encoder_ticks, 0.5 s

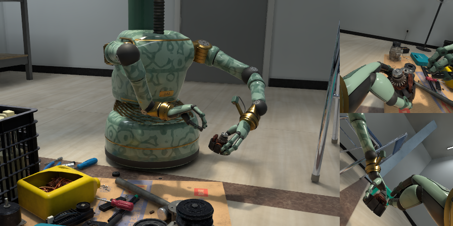R joints 100 12 22 125 -37 88 -33, 395 -10 236, 60 44 -67, 54 40 74, 4, tips 13 31 104, 18 48 105, 3 48 105. L joints 64 38 90 72 -39 -32 -13, 443 37 181, -34 -73 -60, -92 39 6, 69, tips 12 1 105, 17 -80 105, 3 -80 105. Torso joints 13. Camera 1367 -653 568, -85 46 -24, 47 88 1
3185,2188,2299,3466,1623,3047,1669,4,13,31,104,18,48,105,3,48,105,2780,2479,3069,2867,1602,1687,1901,69,12,1,105,17,-80,105,3,-80,105,13

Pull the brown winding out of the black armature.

3180,2171,2314,3445,1644,3033,1668,4,13,31,105,18,47,106,3,48,105,2782,2480,3068,2870,1602,1690,1903,54,17,-38,100,17,-55,105,3,-66,104,13
